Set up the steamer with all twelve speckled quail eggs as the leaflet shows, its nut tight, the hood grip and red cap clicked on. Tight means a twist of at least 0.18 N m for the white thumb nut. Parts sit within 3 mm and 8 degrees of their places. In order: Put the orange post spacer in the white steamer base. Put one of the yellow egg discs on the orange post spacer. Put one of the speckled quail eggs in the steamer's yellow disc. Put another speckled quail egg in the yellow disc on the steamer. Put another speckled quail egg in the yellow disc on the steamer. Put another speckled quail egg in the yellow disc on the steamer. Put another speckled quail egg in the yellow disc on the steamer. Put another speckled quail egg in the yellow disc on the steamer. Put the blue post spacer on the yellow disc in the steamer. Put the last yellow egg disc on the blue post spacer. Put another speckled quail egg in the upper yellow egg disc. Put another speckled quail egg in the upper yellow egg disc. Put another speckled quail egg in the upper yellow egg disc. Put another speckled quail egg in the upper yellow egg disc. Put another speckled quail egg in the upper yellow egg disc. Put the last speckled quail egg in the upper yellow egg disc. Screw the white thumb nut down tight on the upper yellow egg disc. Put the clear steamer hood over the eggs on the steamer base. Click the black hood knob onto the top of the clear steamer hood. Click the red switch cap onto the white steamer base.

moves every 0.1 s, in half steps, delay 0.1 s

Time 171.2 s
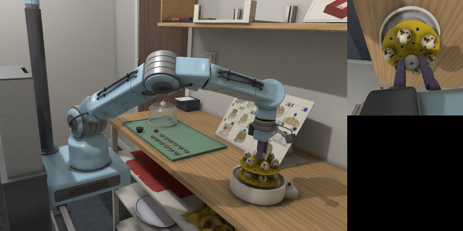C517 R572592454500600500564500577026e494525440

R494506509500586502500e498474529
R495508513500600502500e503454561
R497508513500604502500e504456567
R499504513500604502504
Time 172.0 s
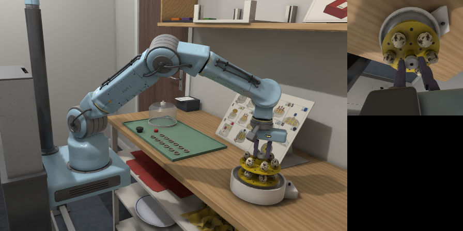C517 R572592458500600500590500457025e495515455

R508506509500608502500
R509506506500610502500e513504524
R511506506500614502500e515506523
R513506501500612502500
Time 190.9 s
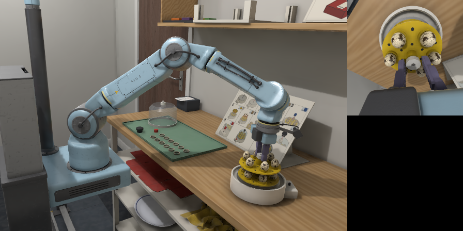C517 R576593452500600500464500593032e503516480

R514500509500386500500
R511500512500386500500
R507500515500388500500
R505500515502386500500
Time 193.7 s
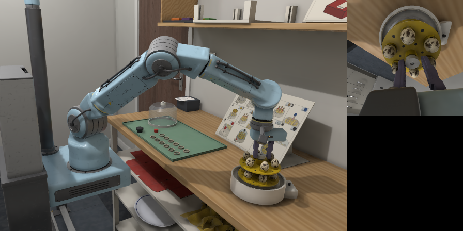C517 R571593456500600500600500500028e494516451

hold
R500498500500506500500
R501498504500530500491
R501498506500558500500
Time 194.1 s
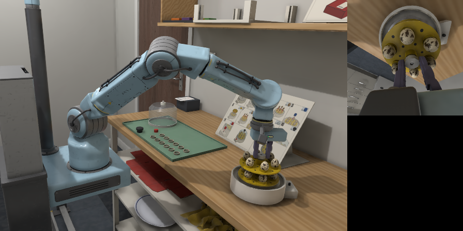C517 R571593456500600500600500495027e494516451

R504498509500582500500
R506500509500596500500
R508500509500602500500
R510500508500606500500
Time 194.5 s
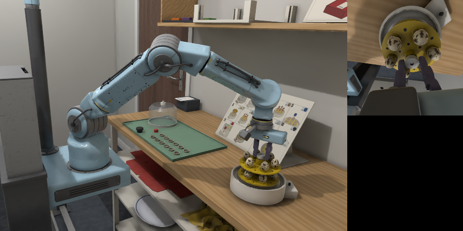C517 R572593458500600500578500437026e495515456

R511500506500606502500e511500524
R513500503500606502500e513504522
R515500501500610502500e514504526
R514500497500608500500e512504526
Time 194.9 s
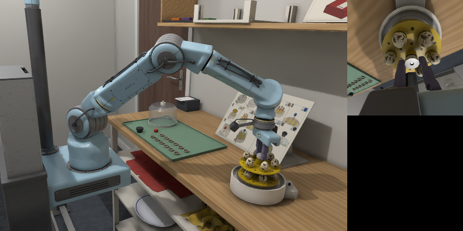C517 R574593460500600500497500400027e498514463

R513500495498608500500e511506524
R512500491498612502500
R510502490500612502500
R508502488498616500500
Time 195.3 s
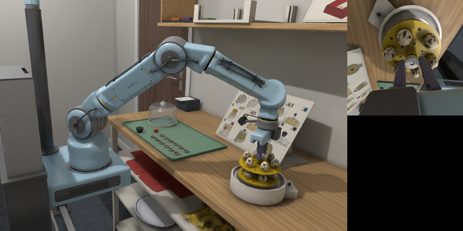C517 R577593459500600500432500427027e500515467

R505502487498616500500
R503502485500616502500
R499502484500616502500
R495502485498616502500e506500519
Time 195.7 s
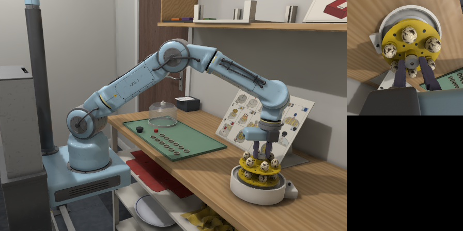C517 R578593456501600501401500516027e502516474

R493502487498614502500
R489502488500616502500
R488502490500616502500
R486502493500614502500
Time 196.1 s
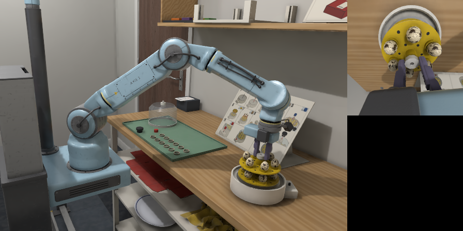C517 R577593454501600500440500580027e503516478

R485502497500612502500
R484502499500614502500e502500530
R486502501500606502500e502502528
R489502504500588502500e504502528
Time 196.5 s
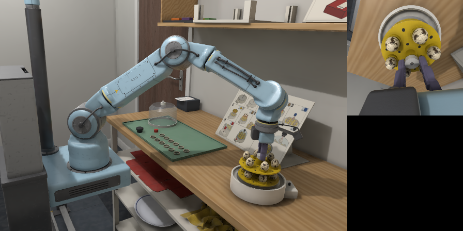C517 R574593453501600500520500598027e503515485

R491502504500560502500e504502520
R495502503500530502500
hold
hold
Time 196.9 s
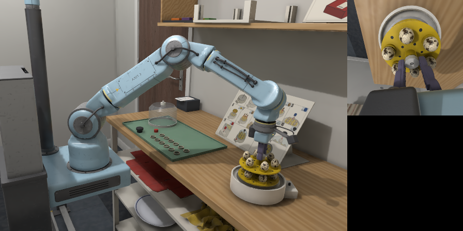C517 R573593453501600500555500584027e504516489

R498502500500498502510
hold
R498502500500498500504
hold
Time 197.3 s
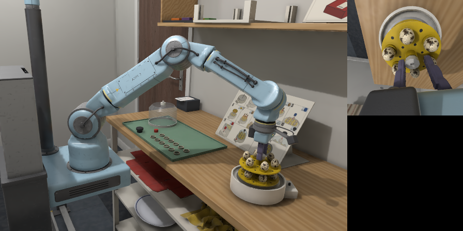C517 R572593453500600500554500584037e504516489

R499500496500496500500
R503500493500474500500
R505500493500446500500
R509500496500416500500
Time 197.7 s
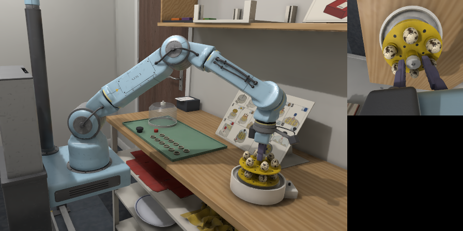C517 R573593453500600500542500591033e504516488

R514500499500396500500
R518500500500386500500
R517500504500386500500
R514500507502386500500e499504465
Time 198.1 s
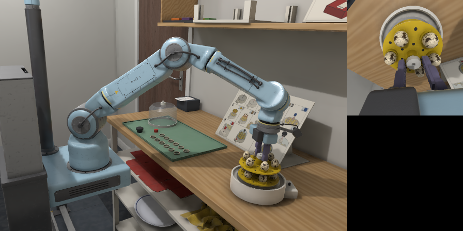C517 R576593453500600499457501590033e504517480

R512500510502386500500e497502466
R508500510500386500500e498502472
R508500517500386500500e497502478
R504498518500386500500e495500478
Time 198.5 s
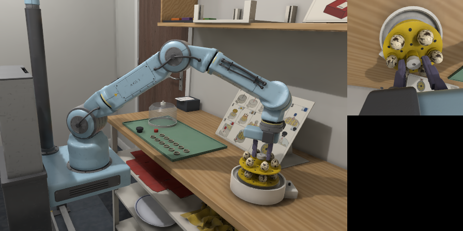C517 R578593455500600500406500535033e503517475

R499500515500388500500
R495500513500388500500
R493500516502386500500
R491498514502386500500
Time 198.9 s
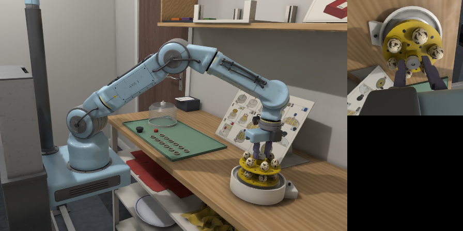C517 R578593458500600500412500452033e502516470

R488498509500386498500
R487500507500386498500
R485500505500386500500e485496468
R484500501500390500500
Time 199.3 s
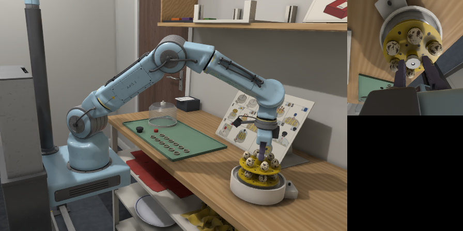C517 R575593460500600500480500402033e499515466

R483500497500388500500
R487500495500390500500
R488500490500392500500
R489500488502392500500
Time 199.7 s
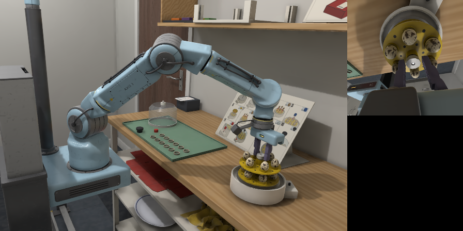C517 R572593459500600500559500419033e496514459

R491500488502394498500
R495500487500406498500e491508467
R496498489500420500500
R498500492500442500500
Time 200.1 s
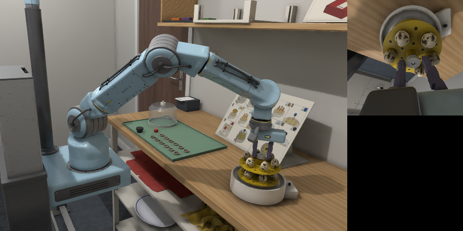C517 R570593456500600500599500488033e494516451

R500500498500474500500
R500500500
hold
hold
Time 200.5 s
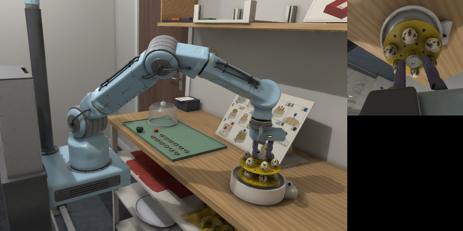C517 R570593456500600500600500500033e493516451

R504500499
R506500499500500500485
hold
hold
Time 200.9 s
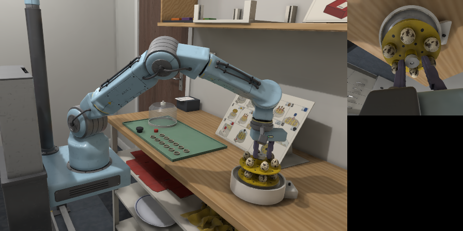C517 R571593456500600500600500499028e494516451

hold
R500500500500504500500
R501500504500528500500
R501500506500554500500
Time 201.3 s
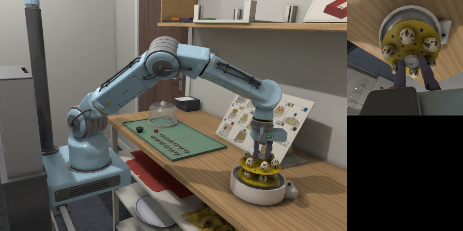C517 R571593456500600500600500496026e494517451

R502500510500580500500
R504500511500596500500
R508502510500604500500
R510502508500604500500e509500525
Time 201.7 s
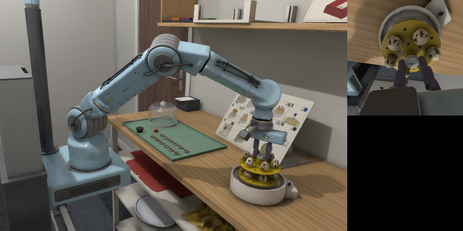C517 R572593458500600500579500438026e495515456

R511502506500608502500e511502524
R513502503500608502500e514502526
R515502501500608502500e514504526
R514502499500606500500e514504526
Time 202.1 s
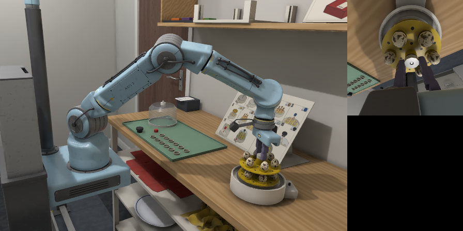C517 R574593459500600500509500400026e497514461

R513504495498608500500e513506524
R513504493500608502500
R512504489500606502500
R510504488500608500500
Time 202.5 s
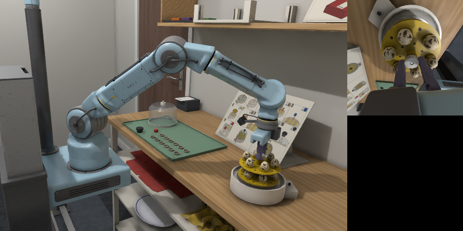C517 R576593459500600500434500425026e500515467

R507506486498610500500
R503506487500606500490
R502506489500580500500
R500506492500552500500
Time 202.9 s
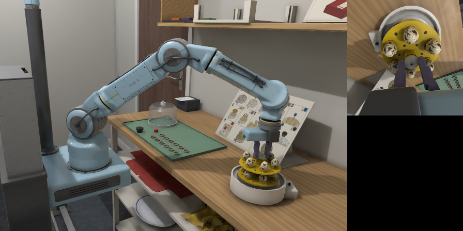C517 R578593457500600500400500494025e502516472

R501506494500540502500
R501506494500538502500
R499506494500536500500
R499506494500536500500e500500500
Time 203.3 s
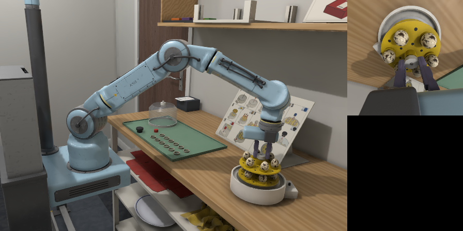C517 R577593456500600500403500525025e503516474

R499506494500536500500
R499506494500536500500
R499506494500538500500
R499506494498536500500
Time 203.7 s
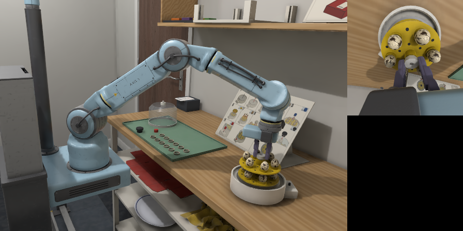C517 R577593455500600500414500550025e503516475

R497506495498536500500
R497506495500536502500
R497506495500536502500
R497506495498538500500
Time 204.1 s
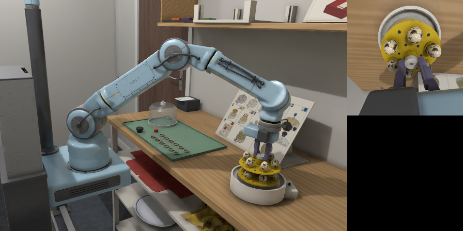C517 R577593454500600500433500574025e503516478

R497506497498538500500
R497506497500536502500
R497506497500528502500
R497506497498518500500
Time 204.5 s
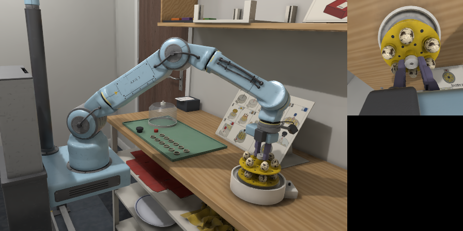C517 R576593454500600501452500588025e503516479

R500506498498512500500
R500506498498512500500
R500506498500512500500
R500506498500512500500
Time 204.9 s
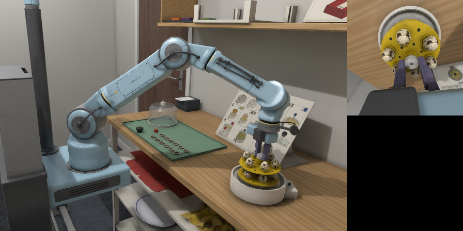C517 R576593453500600500461500592025e503516480

R500506498500508500500
R502500500500496500500
hold
hold
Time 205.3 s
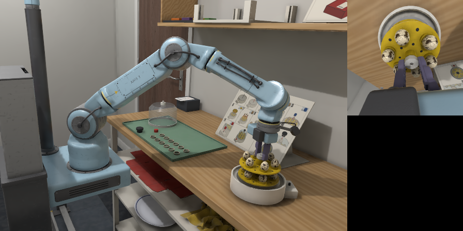C517 R576593453501600500463500593025e503516481

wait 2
R500504498500506500500
R500506498500516500500
R498506498500522502500
R498506498500522502500
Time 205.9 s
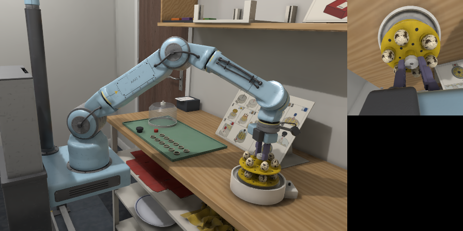C517 R575593453501600500470500595025e504516482

R500506498500514500500
hold
hold
R502500500500500500500
hold
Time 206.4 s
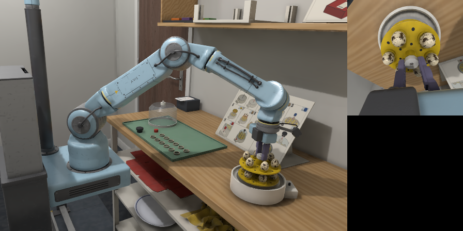C517 R575593453501600501477500597025e504516482

hold
hold
R500500500
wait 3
R500500500500500500510
hold
hold
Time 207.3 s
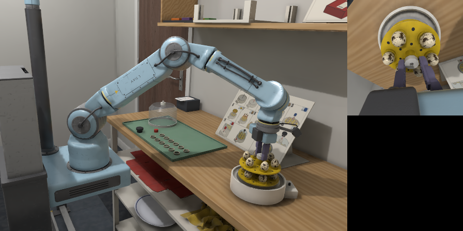C517 R575593453501600501477500597032e503516482

R502502498
R501506496
R501506494498502502500
hold
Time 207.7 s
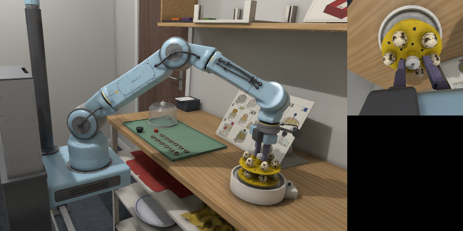C517 R575594453500600500478500597035e504516482

R500500500500500500500
hold
hold
R500490500
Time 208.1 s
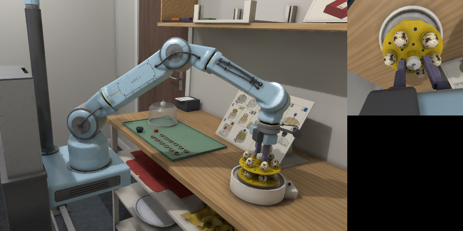C517 R575594452500600500478500598035e504517482

R500470500
R494448511500496500500
R486434530500488500500
R473444555500476500500
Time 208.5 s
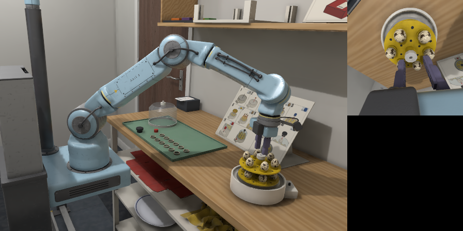C517 R575586454500600500476500597035e502514482

R459472578500462500500
R452494592500456500500
R451498596500454500500
R451500594500454500500
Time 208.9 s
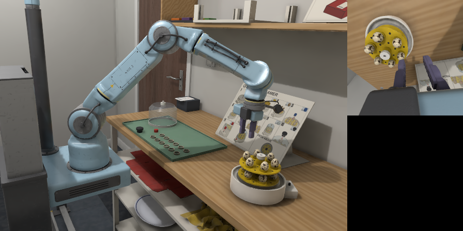C517 R564580474500600500446500584035e490501492

R451502596500454500500e454466526
R451500596500456500500e456470524
R451500594500456502500e460472525
R449500597500454502500e463476526
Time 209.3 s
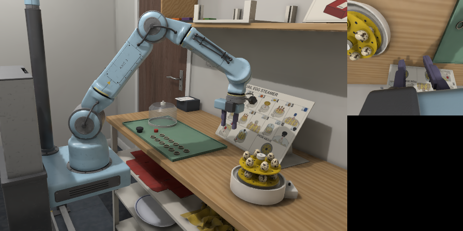C517 R554581495500600500421500561035e480494498

R451500594500456500500e464480524
R451500594500456500500
R451500596500456500500
R449502597500454502500
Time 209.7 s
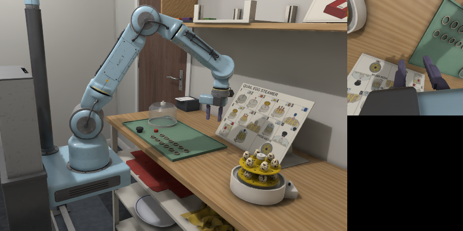C517 R545581513500600500406500535035e475491502

R449502597500454500503
R451502594500456500500
R449500597500456502500
R451500594500454500500
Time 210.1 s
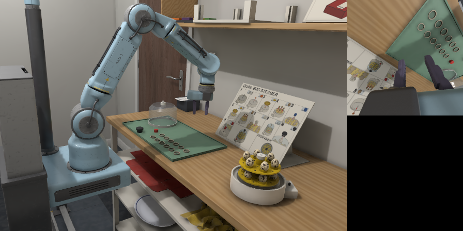C517 R533581537500600500400500497038e468489509

R451502594500454500500
R451502596500456500500
R453502594500456500500
R451500594502456502500e500508527
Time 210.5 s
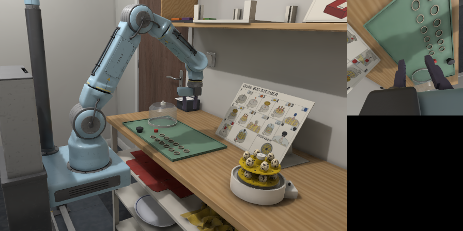C517 R524581555501600499405500468038e466489514

R451500594502456502500e502510528
R451500594500454500500e503512534
R451502594500454500500
R453502594500456500500
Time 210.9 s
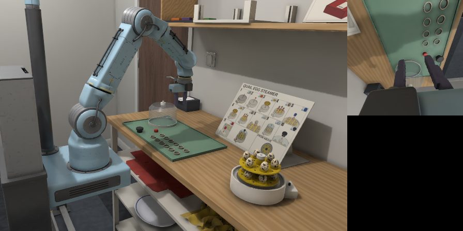C517 R513581576500600500422500437038e466491521

R451502594500456500500
R451502594502456500500
R451500594502456500500
R453502594500456500500
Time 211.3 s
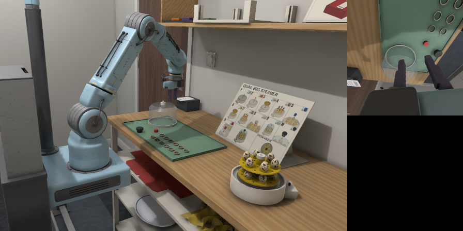C517 R501582599500600500451500413038e466497534

R449502597500454500500
R452504592500456500500
R457508585502458500500
R467518564502468500500
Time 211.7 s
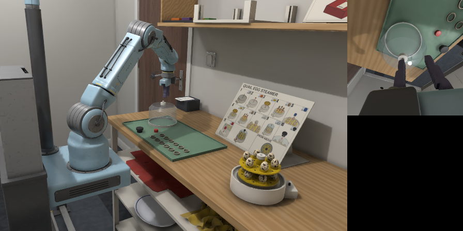C517 R492582617500600500479500402038e466503544

R482528532500486500500
R494524511e510516510
hold
hold
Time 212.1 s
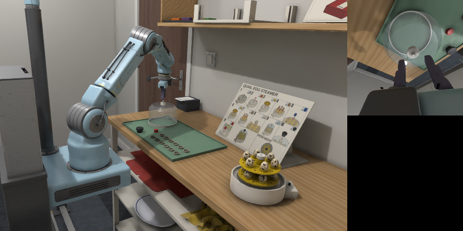C517 R489587624500600500489500401038e467509551

hold
R500504500
R500518500
R498534498
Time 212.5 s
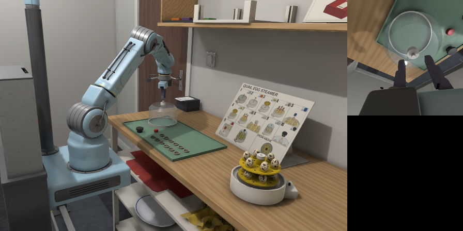C517 R489588624500600500489500401038e467509551

R498536500
R500530498500500500491
R499518494
R500506492
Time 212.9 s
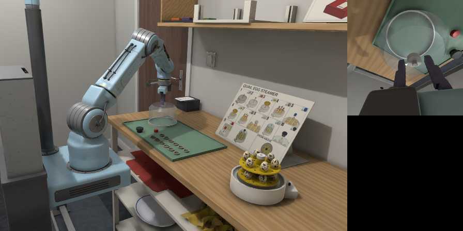C517 R488595624500600500489500401033e469511552

hold
hold
R500500500500500500491
hold
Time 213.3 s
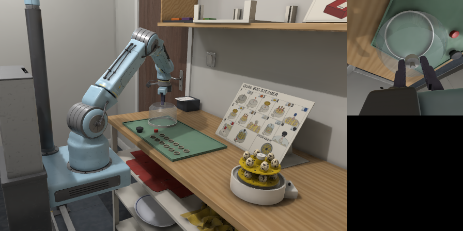C517 R488595623500600500489500401028e469510552

hold
hold
hold
R500500500500500500490
hold
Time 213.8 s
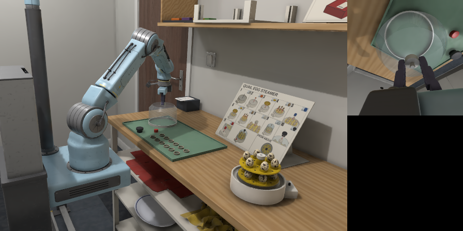C517 R488595623500600500489500401027e469510552

hold
R500482500
R502460498
R507438484
